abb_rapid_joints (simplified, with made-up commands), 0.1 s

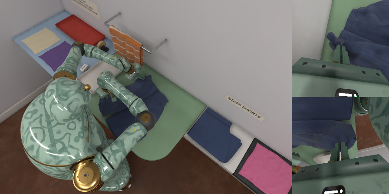R joints 98 -17 -85 97 122 -100 35, 250 189 222, -10 18 -98, -94 -34 3, 7. L joints 70 69 -76 120 68 -63 5, 522 283 141, 59 -18 -78, -78 -36 -51, 3. Torso joints 319. Base. Camera 236 -401 1129, 21 46 -86, 91 -42 -1
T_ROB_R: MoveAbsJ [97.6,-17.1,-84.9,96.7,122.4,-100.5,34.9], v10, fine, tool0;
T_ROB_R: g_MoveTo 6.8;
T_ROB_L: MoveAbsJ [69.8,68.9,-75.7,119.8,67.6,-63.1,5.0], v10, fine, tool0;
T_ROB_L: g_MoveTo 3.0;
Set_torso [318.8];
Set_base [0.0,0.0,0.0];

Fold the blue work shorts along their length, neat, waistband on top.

T_ROB_R: MoveAbsJ [97.5,-16.8,-84.6,96.9,122.2,-100.3,34.8], v20, fine, tool0;
T_ROB_R: g_MoveTo 4.8;
T_ROB_L: MoveAbsJ [69.6,68.8,-75.7,120.1,66.5,-63.3,5.6], v20, fine, tool0;
T_ROB_L: g_MoveTo 5.2;
